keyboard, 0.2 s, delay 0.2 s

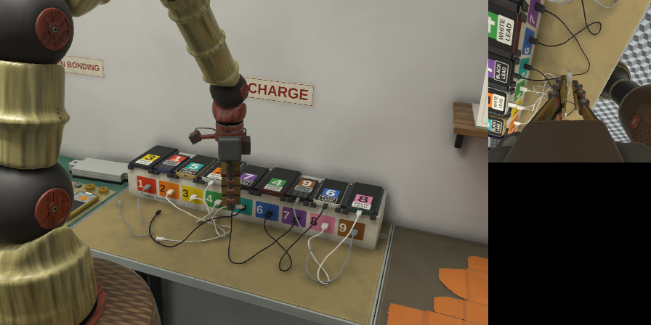R -16 546 1015, 3 100 0, 2 0 -100, 11. Base. Camera 682, 1 40 92, 100 -3 0

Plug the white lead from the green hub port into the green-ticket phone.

> d19 f1 w12 q16 x11
